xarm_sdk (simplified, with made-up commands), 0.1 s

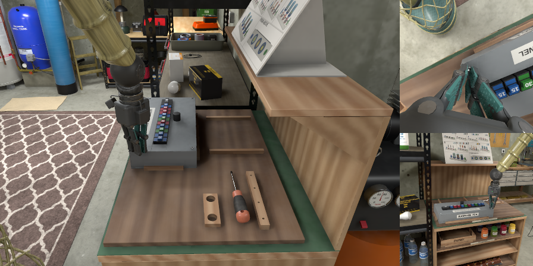R 624 -123 96, 0 0 -100, 92 39 0, 7. Camera 472 -842 558, 38 77 -50, 90 -44 1
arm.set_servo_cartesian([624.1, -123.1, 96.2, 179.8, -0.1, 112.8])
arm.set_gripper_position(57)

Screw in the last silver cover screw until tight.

arm.set_servo_cartesian([614.0, -122.6, 94.0, 180.2, 0.2, 82.1])
arm.set_gripper_position(0)
